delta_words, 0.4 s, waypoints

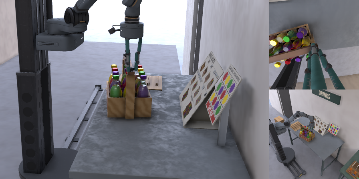R -4 422 1596, 0 100 0, 54 0 -84, 29. Base. Camera 660, 1 31 95, 100 -3 0

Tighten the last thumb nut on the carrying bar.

R right 0 cw 49 close 5 B500500500
